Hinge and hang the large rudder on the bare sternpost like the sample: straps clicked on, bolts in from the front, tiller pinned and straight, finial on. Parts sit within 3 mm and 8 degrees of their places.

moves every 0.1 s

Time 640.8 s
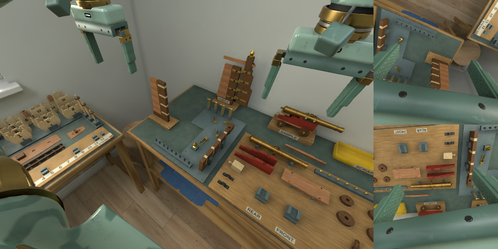C546 R554555314500600500413500549110e594508254 L452551349500600500413500548110e394522313

hold
L500499499 B501501500
B503504499
L500500500 B506508498
B510512498
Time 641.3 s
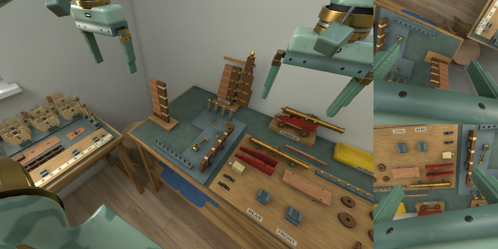C546 R554555314499600500413499549110e594508255 L452551349500600500412500548110e393522314

B513516497
B516519496
B519522495
R500499499 B521525495
B523528494
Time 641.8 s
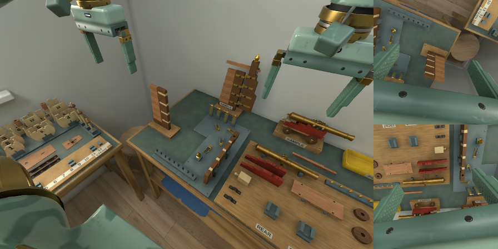C546 R554555314500600500413499549110e594508254 L452551349500600500413500548110e393522313

B525531494
B527532494
B528533494
B529534493
B529535493
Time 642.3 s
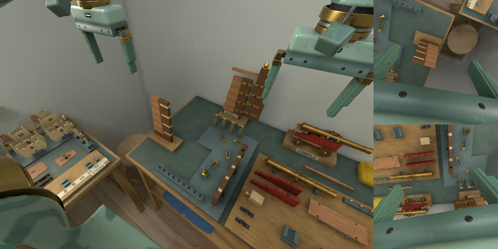C546 R554555314500600500413499549110e595508252 L452551349500600500413501548110e394522311

B529535493
B528534493
B528533493
B527532493
B525530494
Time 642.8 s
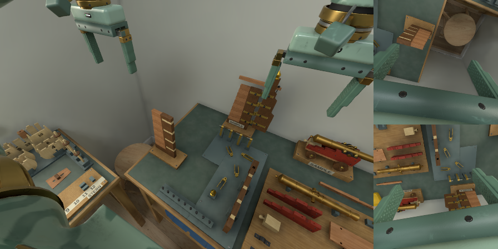C546 R554555314500600500413500549110e594508252 L452551349500600500413501548110e394522311

B523528495
B521525495
B518522495
B515519496
B513515497
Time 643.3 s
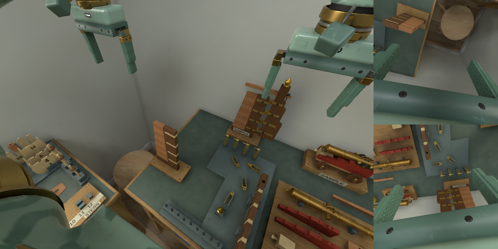C546 R554555314500600500413500549110e594508253 L452552349500600500413501548110e394522312

B510511498
B506508499
hold
hold
hold
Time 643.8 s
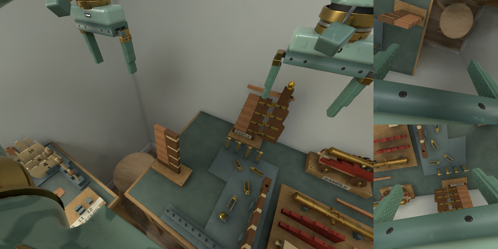C546 R554555314500600500413500549110e594508254 L452551349501600500413501548110e394522313

hold
hold
hold
hold
hold
hold
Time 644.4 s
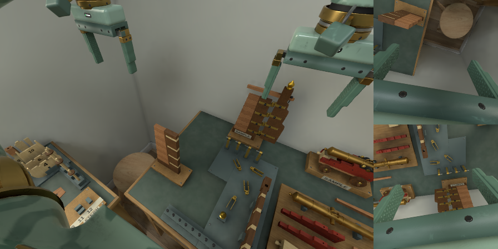C546 R554555314500600500413500549110e594508254 L452551349500600500413501548110e394522313

hold
hold
R500503500 L500503500
R500509500e501506501 L500509500e500505499
R501516500e501512501 L501516500e500511499
R501523500e503519502 L501522501e500518500
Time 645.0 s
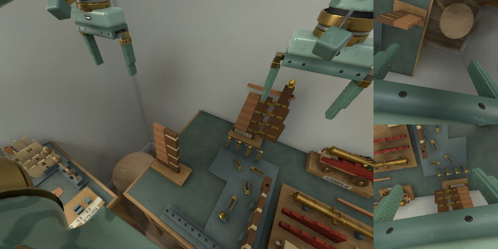C546 R554556313500600500413500549110e594507254 L452552348500600500412501548110e393521312

R500527501e505523504 L501527501e499522501
R500526500e505522504 L500526500499500500500e499520501
R500524499499500500500e505520504 L500524499e499518500
R500520499e504518503 L500520499500500500500e499516500
R500517500e504517503 L500518500e499515500
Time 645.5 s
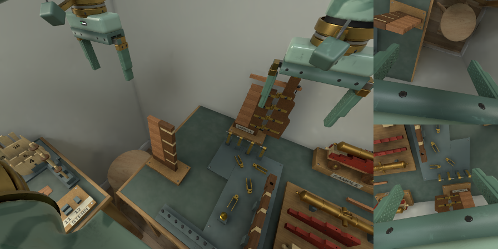C546 R552558310500600499413500549110e594507252 L450554345500600499412501548110e390520309

R500515500e504516502 L500515500e500513500
R500516499e505517502 L500516499e500514499
R500519499e505519503 L500519499e500518500
R500521499e506521503 L502524502e501523504
R500520500e506520503 L503526504499500501500e503523507
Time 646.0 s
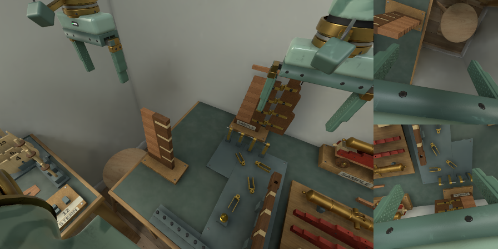C546 R550557306499600499413500549110e594506250 L448554341500600499412500548110e388519305

R499518499e505518503 L503525505498500501500e504521508
R499514499501500500500e504516502 L502521504498500501500e504519507
R499509498e503513501 L501514502e504516505
L501506501
hold
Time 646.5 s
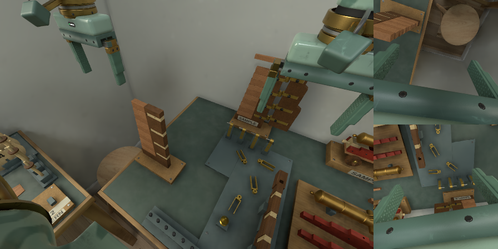C546 R547554302499600500413500549110e594504246 L447553339499600497412500548110e388518304

hold
hold
R500501500
R500502500500501500460 L502501503501499499460
R501505501501505500460 L508501511505495497460
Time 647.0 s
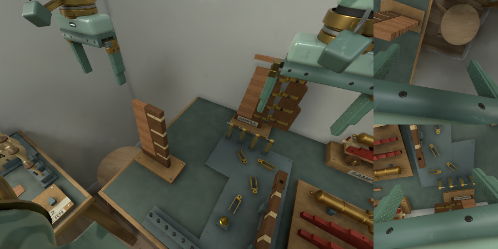C546 R547554302499600500413499549102e594504247 L447554340499600497412501548096e388518304

R503511504502510499460 L515501522510491493460e502511508
R506520508502518498460 L522501534515486489470e502518511
R507528511503524497460 L524500543518482485500e501520510
R508533513503529497486 L524496548520481482500
R510535514503532496500 L521491549521482480500
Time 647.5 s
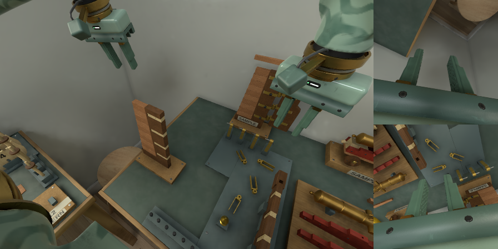C546 R550566307504600503435500576026e595510250 L458554358517595525404511525040e390525309

R510536514503534496500 L517485549522483479500
R510536513503534495500 L514479550523485479500
R510536513503533495500 L510473549524488480500
R510536513502533495500 L507467546525490480500
R510536513501534495500 L504461543527492480500
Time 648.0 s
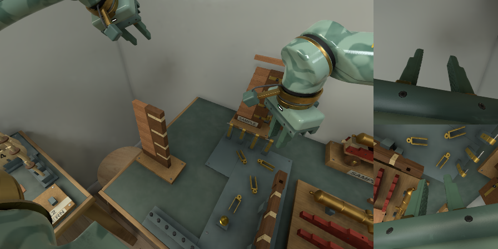C546 R556586314514599501491500600026e593520258 L465543384537568564409539511040e388530309

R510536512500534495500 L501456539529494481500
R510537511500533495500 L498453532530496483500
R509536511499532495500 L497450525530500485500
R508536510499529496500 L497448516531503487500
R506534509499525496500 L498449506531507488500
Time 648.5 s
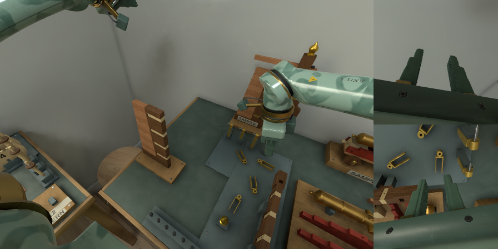C546 R561605320520597489548500588026e585534266 L465519400547515587422554532040e386534308

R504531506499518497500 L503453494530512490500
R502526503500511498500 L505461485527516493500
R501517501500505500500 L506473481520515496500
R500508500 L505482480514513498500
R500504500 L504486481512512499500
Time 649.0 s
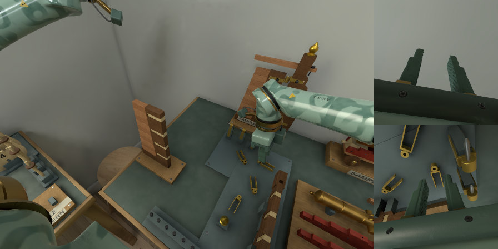C546 R562617322520597483564500577026e580542269 L467503394563477574439543566040e383538305

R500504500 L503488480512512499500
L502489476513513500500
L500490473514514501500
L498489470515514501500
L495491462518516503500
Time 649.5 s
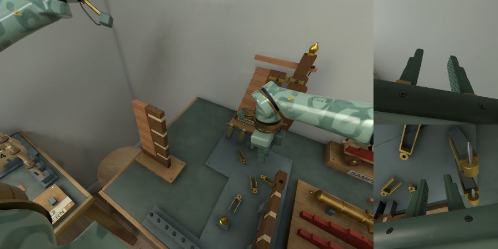C546 R562618322520597483564500577026e580543269 L468497382578463550457526586040e380541301

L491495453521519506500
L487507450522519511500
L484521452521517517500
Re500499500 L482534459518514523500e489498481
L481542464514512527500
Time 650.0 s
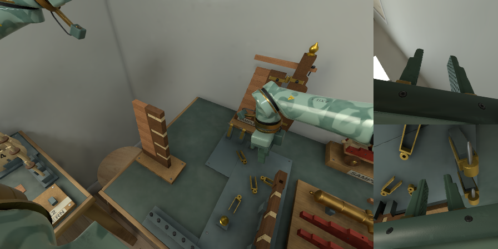C546 R562618322520597483564500577026e580543269 L461503357596473508487483598040e374542292

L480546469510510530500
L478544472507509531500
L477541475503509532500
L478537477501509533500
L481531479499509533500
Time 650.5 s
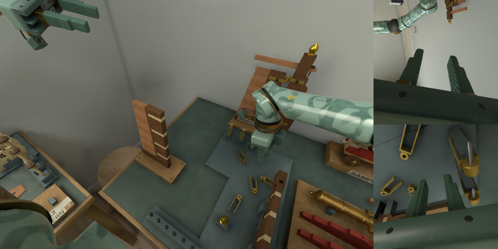C546 R562618322520597483564500577026e580543269 L449526343596527491517473595040e371539286

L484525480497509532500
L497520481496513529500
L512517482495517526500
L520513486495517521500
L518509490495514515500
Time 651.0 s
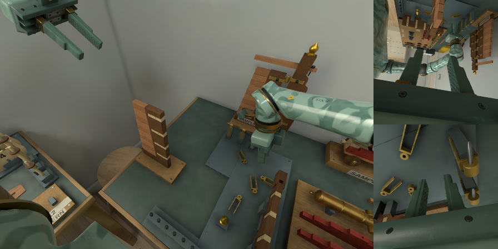C546 R562618322520597483564500577026e580543269 L450537334567567468548494588040e380540301

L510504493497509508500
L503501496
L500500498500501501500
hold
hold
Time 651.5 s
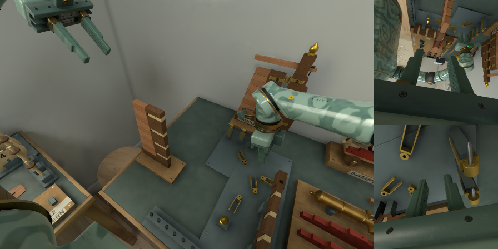C546 R562618322520597483564500577026e580543269 L452538332559571461555500584040e384541306

R499496499501501500500
R498491499502502501500e507499497
R495488500505505505500e514499494
R492489500508509509500
R488491500512513512500
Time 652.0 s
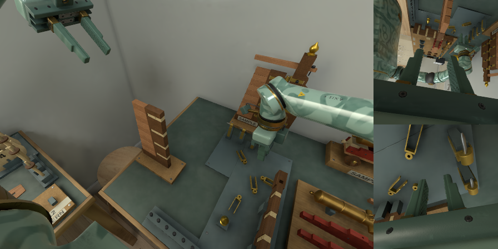C546 R560614322512599489569499572026e586542266 L452538332559571461555500584040e384541306

R485494501516517515500
R484496502519519516500
R484496502521520515500
R484496502523520513500
R485495503523520512500
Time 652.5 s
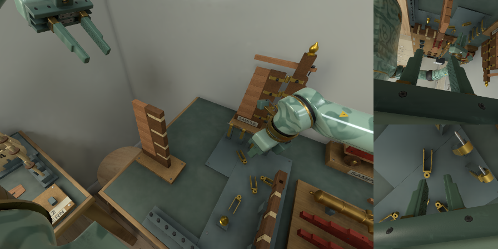C546 R552612323490597524589499545026e602551254 L452538332559571461555500584040e384541306

R487498503522518510500
R490503502519515507500
R492508501514511505500
R495512501509507503500
R498513500504504501500
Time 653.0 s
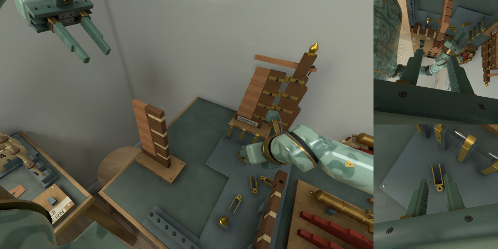C546 R548613325488584553597500523026e607562247 L452538332559571461555500584040e384541306

R500511500
R500506500
hold
hold
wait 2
R501505499500500501500
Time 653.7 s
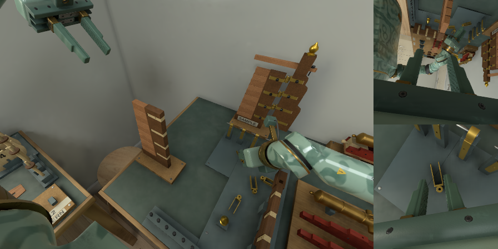C546 R548617325489583555598499521026e606564246 L452538332559571461555500584040e384541306

R501512499
R501515500500500501500
R501514500
R501509500
R500504499
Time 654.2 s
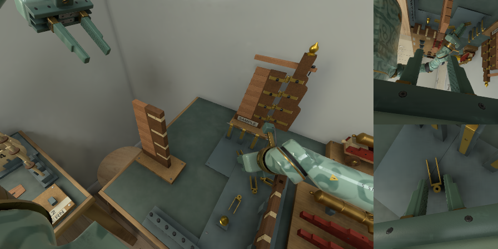C546 R548624325488583555598501521026e606568245 L452538332559571461555500584040e384541306

hold
hold
hold
R500499500500500500474
hold
hold
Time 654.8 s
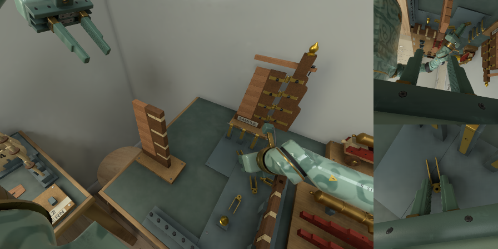C546 R548624325488583555598501521016e606568245 L452538332559571461555500584040e384541306

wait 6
R500499499
hold
hold
hold
R500496500
R500492499
R500490499
R500490500
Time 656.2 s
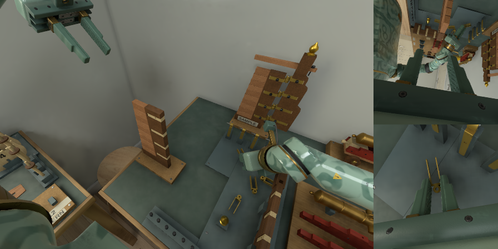C546 R548621325488583555598501521016e606567245 L452538332559571461555500584040e384541306

R500489500
R498487499500499500500
R491483496500496500500
R482481493500492500500
R470482489500486500500
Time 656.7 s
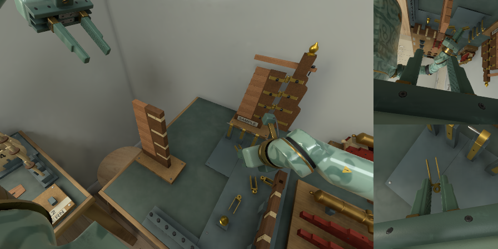C546 R543613323483583553596501529016e607563246 L452538332559571461555500584040e384541306

R459485485500481500500
R451490482500477500500
R446494480500475500500
R445495479500474500500
R446496479500474501500
